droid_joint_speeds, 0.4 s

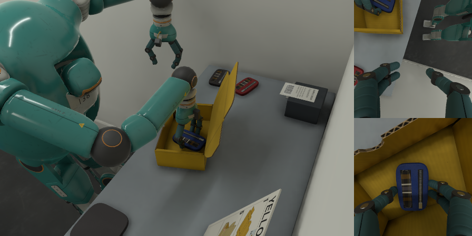R joints 74 23 -62 84 65 -94 4, 452 4 22, 0 -1 -100, 38 92 -1, 61, tips 0 -40 146, 12 38 147, -12 38 147. L joints 73 68 -48 128 97 -102 74, 340 205 184, -7 1 -100, -100 3 7, 54, tips 0 36 145, 12 -35 147, -12 -35 147. Torso joints 474. Base. Camera 618 -698 759, -20 72 -67, 98 20 -8

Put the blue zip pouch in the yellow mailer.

[0.00, 0.00, 0.00, 0.00, 0.00, 0.00, 0.00, 0.45, 0.000, -0.014, 0.000, 0.000, 0.013, 0.000, 0.000, 0.014, 0.000, 0.00, 0.00, 0.00, 0.00, 0.00, 0.00, 0.00, 0.57, 0.000, 0.000, 0.000, 0.000, 0.000, 0.000, 0.000, 0.000, 0.000, 0.000, 0.000, 0.000, 0.000]
